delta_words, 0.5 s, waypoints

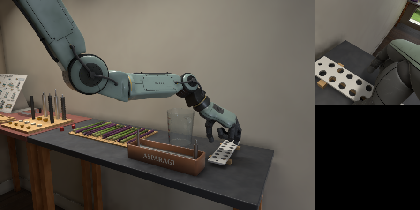R 248 288 823, 14 95 28, 93 -2 -37, 46, tips 20 12 148, 20 101 150, 8 53 90, -13 48 80. Base. Camera 354, 0 18 98, 100 0 0

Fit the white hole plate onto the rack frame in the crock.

R right 6 down 10 away 3 tipaway 1 cw 9 tipright 1 open 1t500500500i500500500m500500500r500500501
